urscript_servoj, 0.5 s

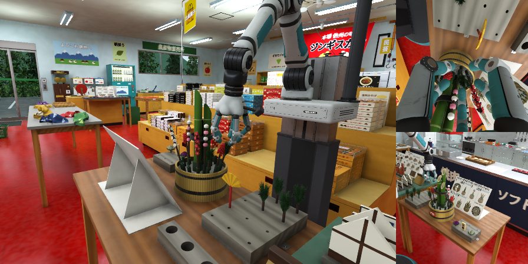R joints -11 30 103 -11 52 60, 569 60 1012, -6 -16 -98, 74 -67 7, 51, tips 0 -34 147, 32 -10 146, 20 27 147, -20 27 147, -32 -10 147. Torso joints 761. Base. Camera 1084 579 1190, -58 -78 -22, -80 59 2
servoj([-0.1888, 0.5321, 1.8024, -0.1915, 0.9050, 1.0511])
rq_move(173)
set_thumb([0.000, -0.034, 0.147])
set_index([0.032, -0.010, 0.146])
set_middle([0.020, 0.027, 0.147])
set_ring([-0.020, 0.027, 0.147])
set_little([-0.032, -0.010, 0.147])
set_torso([0.761])
set_base([0.000, 0.000, 0.0000])

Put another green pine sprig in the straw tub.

servoj([-0.3426, 0.5661, 1.8971, -0.0377, 0.7007, 1.1474])
rq_move(169)
set_thumb([0.000, -0.035, 0.147])
set_index([0.033, -0.011, 0.146])
set_middle([0.020, 0.028, 0.147])
set_ring([-0.021, 0.028, 0.147])
set_little([-0.034, -0.011, 0.147])
